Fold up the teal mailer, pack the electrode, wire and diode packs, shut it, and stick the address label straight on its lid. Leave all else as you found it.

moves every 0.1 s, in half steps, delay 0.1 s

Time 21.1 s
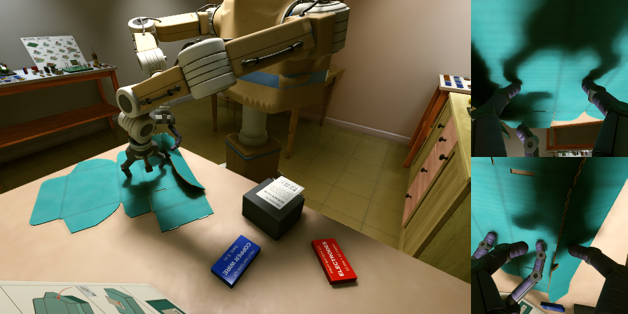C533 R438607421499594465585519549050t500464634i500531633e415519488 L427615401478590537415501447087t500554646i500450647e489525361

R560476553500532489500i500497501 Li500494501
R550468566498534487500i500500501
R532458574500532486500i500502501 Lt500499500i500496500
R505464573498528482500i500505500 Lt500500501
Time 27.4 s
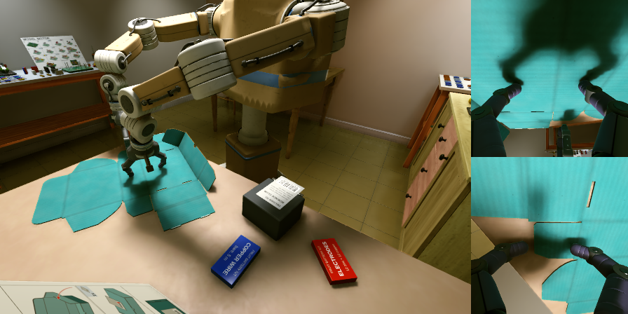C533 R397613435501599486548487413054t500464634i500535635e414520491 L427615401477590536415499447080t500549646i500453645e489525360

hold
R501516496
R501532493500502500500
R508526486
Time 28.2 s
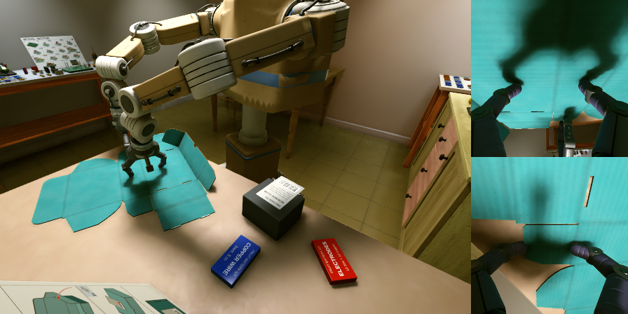C533 R398616432500599484548486413057t500462635i500535635e416522488 L427615401477590536415500447080t500549646i500453645e489525360

R508462491484498491500t500505499
R508468488487498493500t500506498
R511470485487498493500t500508498
R519462471479498494500
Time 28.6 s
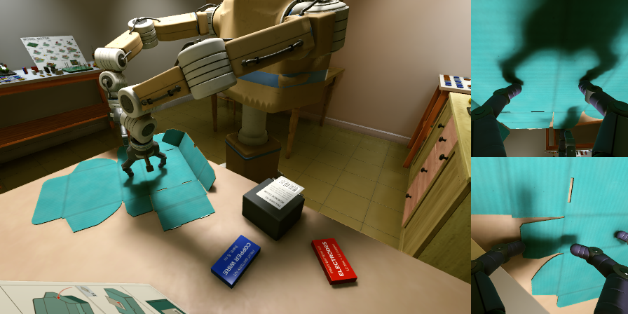C533 R399609430506596474547474416058t500460635i500535635e413519495 L427615401477590536415499447080t500549646i500453645e489525360

R530452457470496494500t500509498 L507518501
R539456441469496493500t500511498
R544474432469496490500t500511498
R547500429469496490500
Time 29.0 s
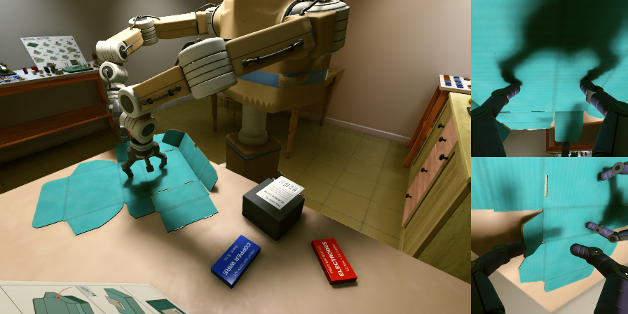C533 R402601425509592461548462421056t500462633i500535635e411518501 L427615401477591536415500447084t500551646i500451645e490525360

R542522438471496490500t500499504
R538540448474496492500t500494505
R530544457477496495500t500495503 L506514503
R520544472486498498500t500495501 L509496503
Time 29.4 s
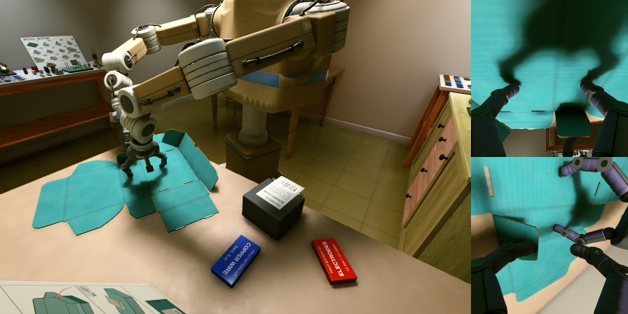C533 R411603409517580442547442433047t500471633i500535635e413527500 L427615401477590536415500447086t500552646i500449645e489525360

R511530488 L510472498t500491500i500510501
R499490507509502505500t500496500 L518440478501496496500t500479498i500526498e510456469
R490452526522504509500t500494504i500505507 L535422454505492491500t500468495i500543491e522444447
R483438539529506513500t500478512i500517512e484428491 L559434443508484491500t500503500i500501495
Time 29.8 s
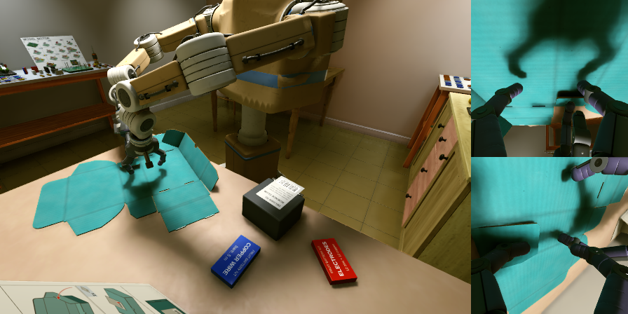C533 R413609406517578440547440436052t500466634i500535635e415531498 L428610399478591536416501446067t500543646i500459646e491521356

R483448547532506513500t500470511i500523510 L579458445510476490500t500507494i500489494
R493458548533506517500t500466506i500531505 L587466445510474490500i500483495
R516470542533508520500t500480501i500523501 L589470446510474490500t500500494i500495494
R555486527532508524500 L587470448511474491500t500498495
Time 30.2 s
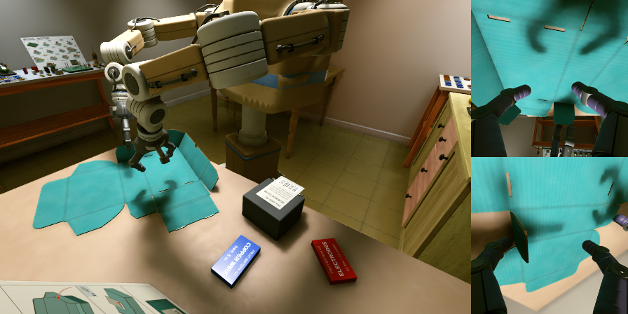C533 R410598415506590457549460423109t500435646i500560647e412518497 L443599387478590538426510434056t500538640i500466639e504514339

R585502511529506525500 L583472452512472490500t500498496
R564508502518504516500i500501500 L551484471508478491500t500498496i500500499
R524504501507502507500 Lt500491501i500514495
R500500503 Lt500503504i500500499
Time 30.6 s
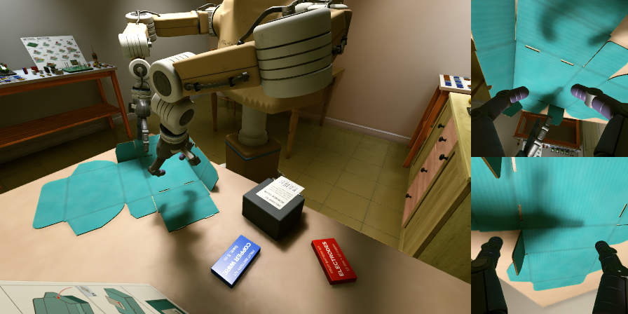C533 R422598418490596475550483415126t500426646i500574646e416514485 L458594378476588540440519422054t500536635i500465635e521513328

Lt500501499i500497501
Lt500503497i500493502
hold
R506506500501500501500 L503496503501496499500
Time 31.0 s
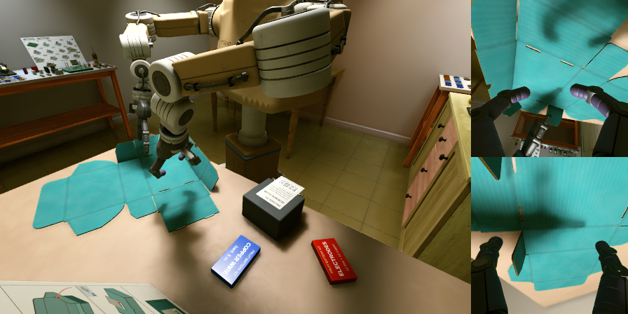C533 R422598418490596475550484415126t500426646i500574647e416514484 L458594378477589540441520422052t500535635i500466634e521513328

R515534492509502508500 L500496503504484493500
R528560485515504514500 L501498501505474489500
R533570479516506515500 L503498500508470486500
R531562482515504514500 L503498503509470487500
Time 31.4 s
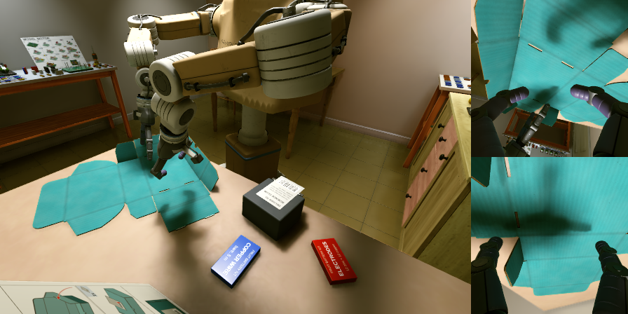C533 R424605416485597481549491413126t500426646i500574647e421517477 L458594378477589540450524417053t500535634i500465634e521514328

R517532494509502508500 L503496503507470487500
L503496503508470486500
L500496506508470486500
R500498503 L500498503508470486500
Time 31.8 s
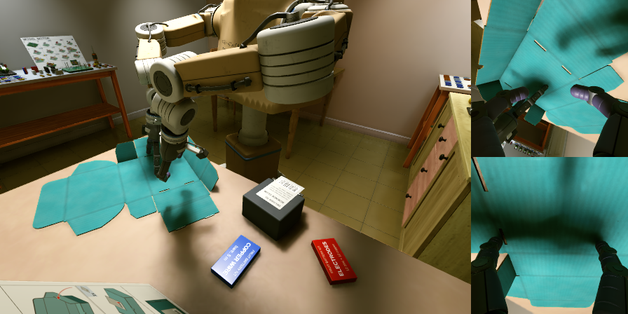C533 R428614414478597489548501412126t500426646i500574647e429523467 L459594378477589540473533410053t500535634i500465634e522515328

L501498501508470486500
L503498500508470486500
L503496503507470487500
R502502504 L513498509508470488500
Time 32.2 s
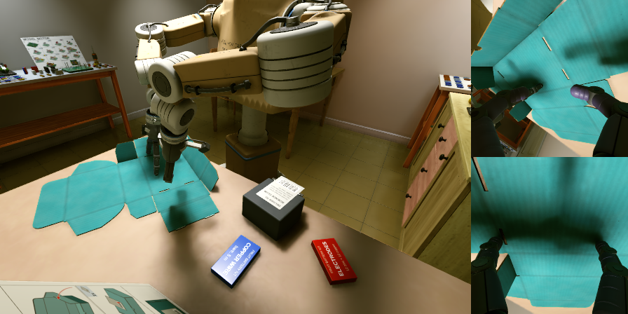C533 R428614414479597489548500412126t500426646i500574647e429523467 L458594378477589540498541409053t500535634i500465634e522516328

R502516504 L549504530511470488500
R500526503 L582510550510472490500e548516484
R503518503 L598512559510472490500e553518484
L592512556512474490500e552524488
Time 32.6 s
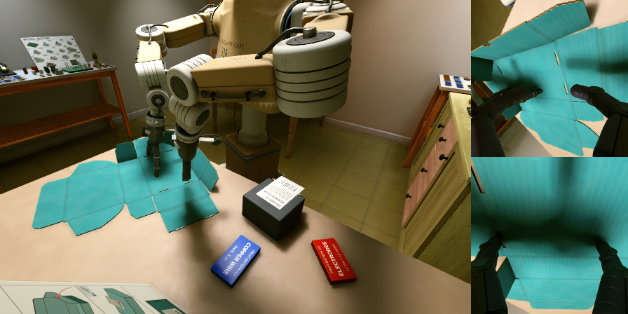C533 R428616414478597488547500412126t500425646i500574646e429524467 L468595383475588541521546414053t500535634i500465634e528519326

L575510546511478491500e542522493
L556506534507482493500e530512495
Rt500502501 L530502520
hold
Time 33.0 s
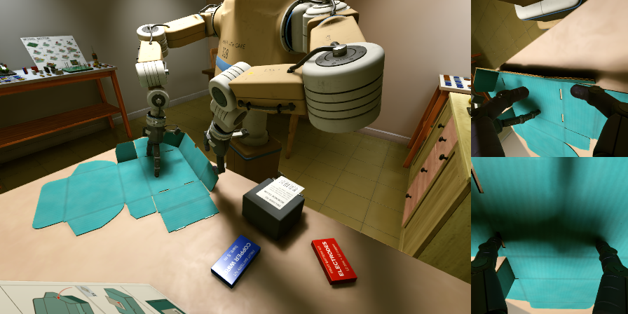C533 R428616414478597488547500412126t500424645i500574646e429524467 L485598393473587542539550422053t500535634i500465634e537523324

Ri500499501 L500498503
Rt500503502
hold
hold
R500518506t500503501 L497498503
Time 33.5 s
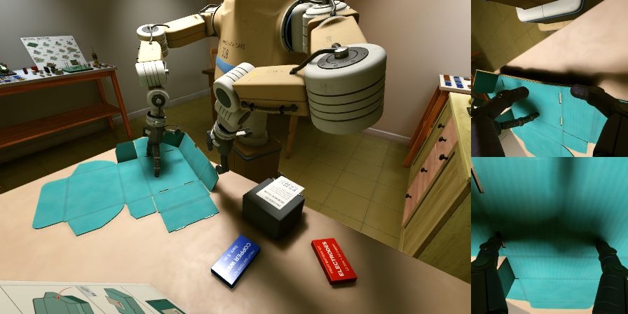C533 R428616414478597488547500412126t500424646i500574647e429524467 L486598393474587542539550423053t500535634i500465634e538523324

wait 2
Rt500504501
hold
Ri500498501
L504510501500498500500
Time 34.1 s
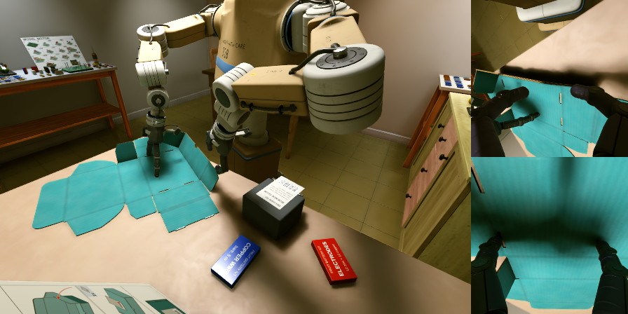C533 R428616414478597488547500412126t500425646i500575646e429524467 L485598393474587542539550423053t500535634i500465634e537523324

Rt500504502 L508528500500494500500
L506538500500494500500
Ri500497501 L497538500500496500500
L477518489
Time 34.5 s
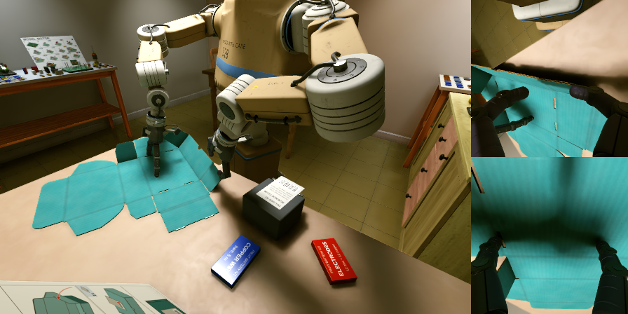C533 R428616414478597488547500412126t500425646i500575647e429524467 L486604393473587542542550424052t500534633i500465634e539526325

Rt500505502 L455486472t500502501
L437468471t500501501
Ri500497501 L427468484
L425472507
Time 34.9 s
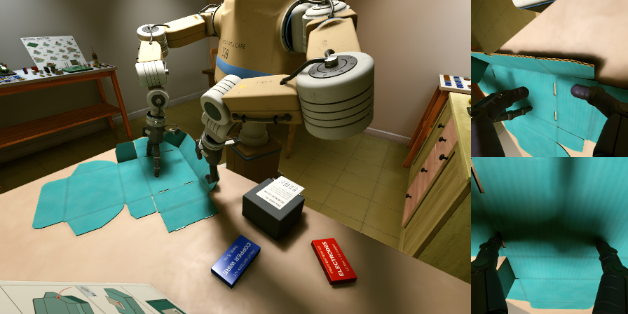C533 R428616414478597488547500412126t500425646i500575646e429524467 L476602388472587542542550424054t500536634i500465634e536526325

L427476528
Ri500496502 L439482550e427494528
Rt500506502 L453490565e430500533
L473500573e440508534
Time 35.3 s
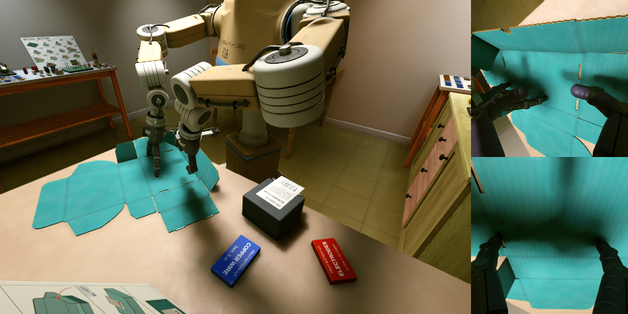C533 R428616414478597488547500412126t500425646i500575646e429524467 L463599393473587542542550424054t500536635i500465634e521524330

L491508580
Ri500495502 L512514577
L528518567
L515506525
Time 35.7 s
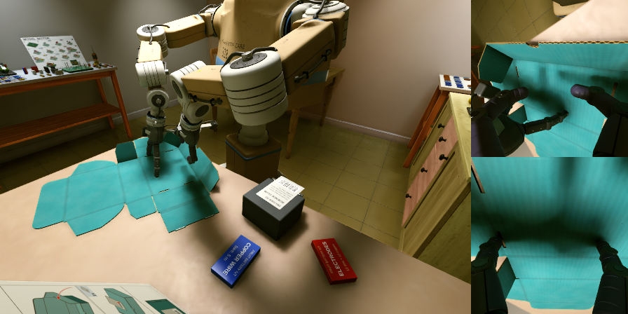C533 R428616414478597489547500412126t500425646i500575646e429524467 L461601411473587541542550424054t500536635i500465634e510527337

Ri500494502 L488486472
L479478434
L490482422
Ri500494503 L509488420499500499500
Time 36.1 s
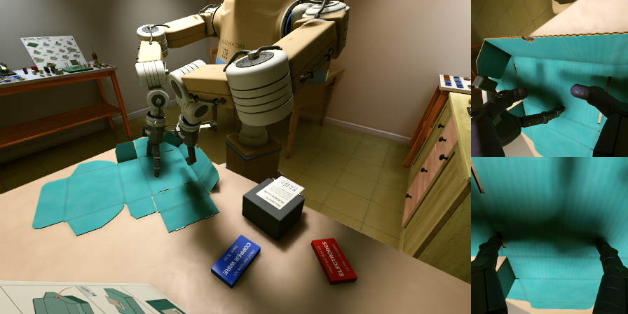C533 R428616414478597488547500412126t500425646i500575646e429524467 L460599406472587542542550424054t500536635i500465634e512526336

Rt500507503 L520492420496500499500
Ri500493503 L510502422487500496500e525474482
L483514424478500491500
L459524429476498488500
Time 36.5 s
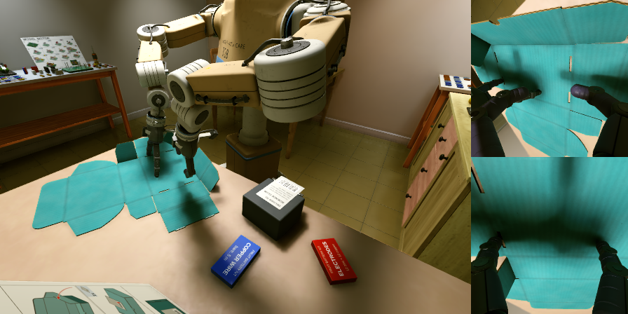C533 R428616414478597488547500412126t500425646i500575646e429524467 L462599386474590536543544421054t500536635i500465634e521522329

L447530434477498489500
L440534435477498489500
L437536436476498488500
Rt500507503i500492503 L439538437476498488500
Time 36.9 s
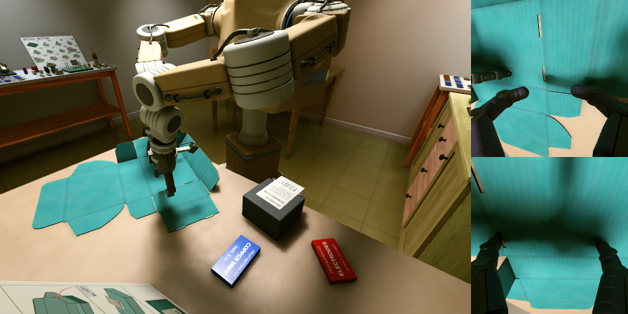C533 R428616414478597488547500412126t500425646i500575646e429524467 L450606371482596521547527416054t500536635i500465634e511520335

Rt500508503 L440536438476498491500
L458524458483498495500
L481510482
hold
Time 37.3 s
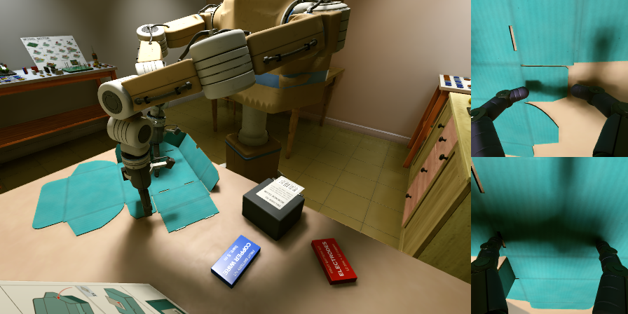C533 R428616414478597488547500412126t500425646i500575646e429524467 L440613360488599509549514414054t500536635i500465634e497520347

L501498501497500500500
Ri500491503
Rt500508502
hold
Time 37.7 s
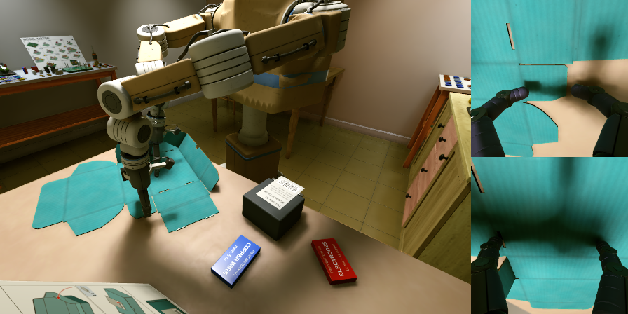C533 R428616414478597488547500412126t500425646i500575646e429524467 L440613359488599507549512414054t500536635i500465634e497520348

L499512501
L494530500500502500500
Ri500490504 L490530507
Rt500509503 L487512520
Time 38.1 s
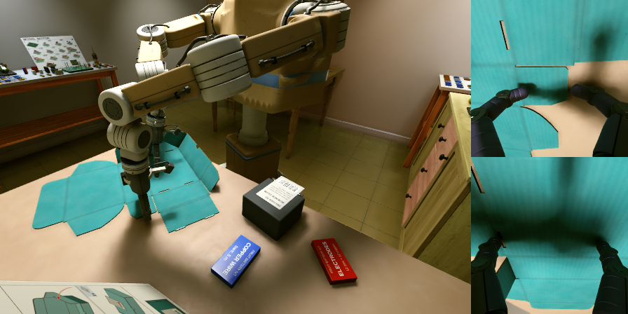C533 R428616414478597488547500412126t500425645i500575646e429524467 L439617359488599508549512413054t500536635i500465634e496523350

L489488523504502504500
Ri500489504 L493470516513502509500t500499500
Rt500509504 L496460513517502511500
L495458514516502509500t500494498
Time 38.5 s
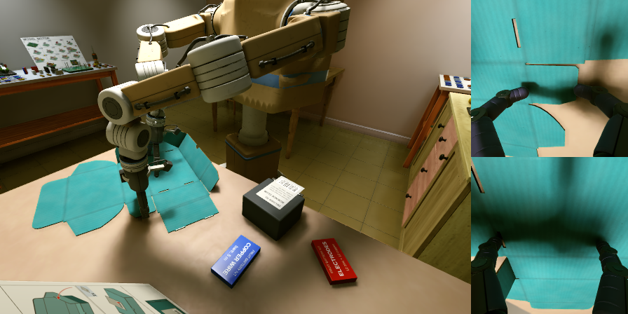C533 R428616414478597488547500412126t500425645i500575646e429524467 L437615361486598511548516414058t500540635i500465634e496523350

L493466516513502507500t500493498
L494470519513500507500t500491498
L490464529516502512500t500490498e518490478
Rt500511504 L480452545519504521500t500490498e526492472
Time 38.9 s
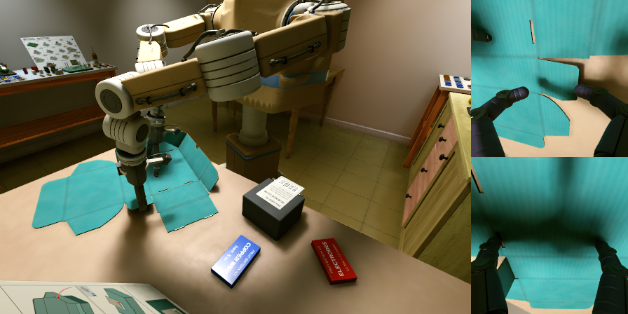C533 R428616414479597488547499412126t500424646i500574647e429524468 L436608363480596521546528416059t500541635i500465634e500520345

Ri500490503 L472454562523504525500t500488498e525502477
L467466573526504525500t500488498
Ri500494502 L464492579528504520500t500491500
L467516573526504519500t500500503
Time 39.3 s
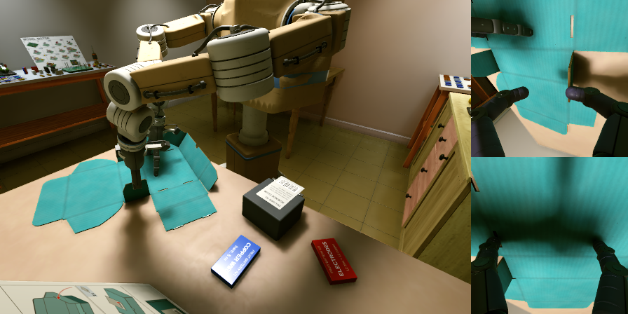C533 R428615414479597487547499412126t500423645i500571647e428524468 L430599375466587535538547420045t500526630i500465634e504519340

Rt500512504i500495502 L472532562522504518500t500505504
L476542552516502518500t500506504
L484544537512502514500t500506502
Ri500494502 L491538522506500508500i500502497
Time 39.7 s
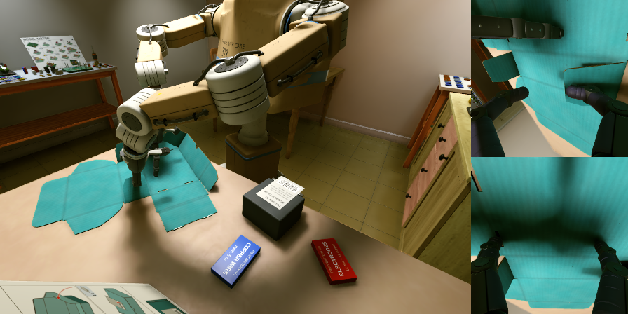C533 R428615414478597488547500412126t500425646i500573647e429524468 L424605386459578546530560426048t500530633i500465634e504529343

L501506501496498499500t500497496i500505496
L511462483484496488500t500496496
Ri500494503 L514448467477494484500i500504499
L516466457477496484500t500500499i500505500
